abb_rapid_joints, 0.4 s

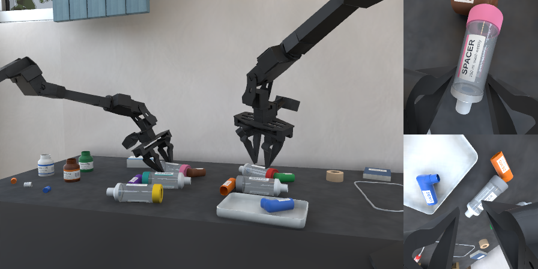R joints 43 15 102 -15 53 91, 413 -204 901, 28 -3 -96, 62 77 15, 35. L joints 30 58 44 18 60 93, 592 102 825, 15 -39 -91, -92 29 -27, 42. Camera -369 -242 1060, 97 23 -12, 23 -97 1
T_ROB_R: MoveAbsJ [42.6,15.2,102.0,-15.4,53.0,90.7], vmax, fine, tool0;
T_ROB_R: g_MoveTo 35.5;
T_ROB_L: MoveAbsJ [29.8,57.6,44.2,18.1,59.9,93.1], vmax, fine, tool0;
T_ROB_L: g_MoveTo 42.3;

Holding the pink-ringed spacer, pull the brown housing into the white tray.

T_ROB_R: MoveAbsJ [43.1,27.4,77.8,-11.4,58.9,74.7], vmax, fine, tool0;
T_ROB_R: g_MoveTo 43.5;
T_ROB_L: MoveAbsJ [29.8,57.4,43.8,17.5,61.3,94.0], vmax, fine, tool0;
T_ROB_L: g_MoveTo 32.3;
